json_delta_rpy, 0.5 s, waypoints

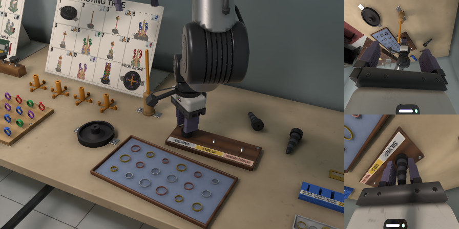R 130 -190 57, 0 0 -100, 66 75 0, 31. L 279 13 319, -20 -18 -96, 67 -74 0, 94. Base. Camera -669 -430 670, 77 27 -57, 34 -94 0

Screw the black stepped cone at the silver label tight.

{"right": {"position": {"x": 0.3, "y": 0.7, "z": -0.1}, "rotation": {"roll": 0.1, "pitch": 0.0, "yaw": 31.7}}, "left": {"position": {"x": 0.2, "y": -0.2, "z": 0.0}}, "base": {"forward": -0.1, "left": 0.1, "turn_left": 0.0}}
